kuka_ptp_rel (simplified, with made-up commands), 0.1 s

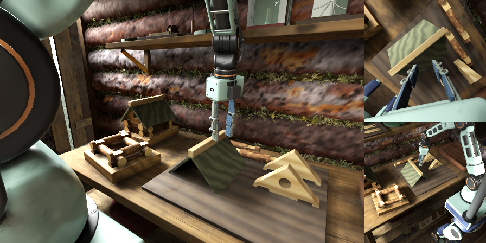R joints 11 36 16 98 -9 40 -55, 579 27 165, 13 6 -99, 89 -45 9, 46. Torso joints 404. Base. Camera 3 -214 391, 78 55 -29, 57 -82 -1

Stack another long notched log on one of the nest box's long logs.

PTP_REL {A1 0.73, A2 2.93, A3 0.19, A4 -3.11, A5 -1.74, A6 0.61, A7 -4.05}
